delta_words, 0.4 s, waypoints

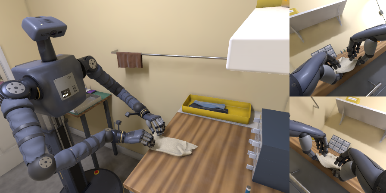R -19 609 697, 70 72 3, 71 -68 -19, 16, tips 15 30 124, 21 60 126, 4 62 125, -12 61 122, -28 63 109. L 21 608 763, 31 72 -63, -51 68 53, 15, tips 15 -32 124, 21 -62 125, 4 -64 125, -12 -61 122, -27 -63 109. Base. Camera 768, -4 44 90, 100 8 0

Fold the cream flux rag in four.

R left 4 down 3 away 1 close 13t499506500i500492500m500492500r500492500l500492500 L left 2 down 4 away 2 tipaway 0 close 11t500495501i500507500m500507501r500508500l500508500 B500500500
